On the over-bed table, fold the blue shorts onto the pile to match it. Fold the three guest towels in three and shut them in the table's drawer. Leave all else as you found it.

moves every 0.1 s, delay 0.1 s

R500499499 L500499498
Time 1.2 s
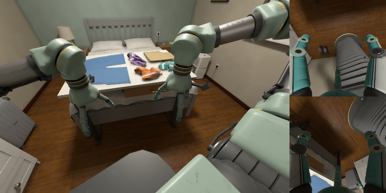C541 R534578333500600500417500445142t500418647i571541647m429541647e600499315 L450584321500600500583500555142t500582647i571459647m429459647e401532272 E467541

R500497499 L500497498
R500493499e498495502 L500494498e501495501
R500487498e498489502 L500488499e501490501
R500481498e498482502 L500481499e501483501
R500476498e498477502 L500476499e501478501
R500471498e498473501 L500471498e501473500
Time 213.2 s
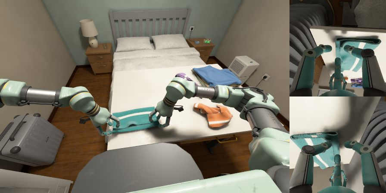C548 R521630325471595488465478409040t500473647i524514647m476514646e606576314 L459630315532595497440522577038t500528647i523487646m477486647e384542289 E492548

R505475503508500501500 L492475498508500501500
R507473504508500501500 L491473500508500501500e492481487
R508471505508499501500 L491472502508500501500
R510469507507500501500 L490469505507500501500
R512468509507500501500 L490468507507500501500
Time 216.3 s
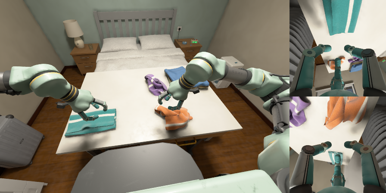C548 R530602334467594512466500406040t500473647i524514647m476514646e617559310 L449602322528594521439500580039t500528646i524486646m476486647e375526274 E492548

B495432500
B495435500
B495440500
B495445500
B496451500
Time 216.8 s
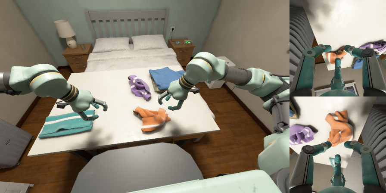C548 R530602334467594512466499406040t500473647i524514647m476514646e616559310 L449602322528594521439500580039t500528646i524486646m476486647e375525274 E492548

B497458500
B498466500
B498474500
B499482500
B499491500
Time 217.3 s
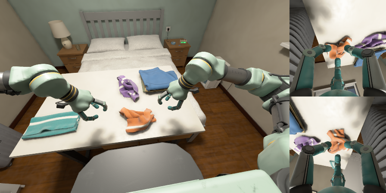C548 R530602334467594512466499406040t500473647i524514647m476514646e615559310 L448602322528594521439500580039t500528646i524486646m476486647e374526274 E492548

hold
hold
hold
hold
hold
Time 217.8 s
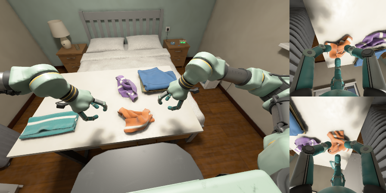C548 R530602334467594512466500406040t500473647i524514647m476514646e617559310 L449602322528594521439501580039t500528646i524486646m476486647e376526274 E492548

R499502500500498500500t500496500i502502500m497502500 L503501499498498498500t500499500i499500500m502501500
R494505502499496499500 L504505499496495496500m501500500
R488510504499494498500 L504510499493491493500
R484513506498492497500 L505513500490488491500
R482515507498491497500i501500500 L507515500489486490500
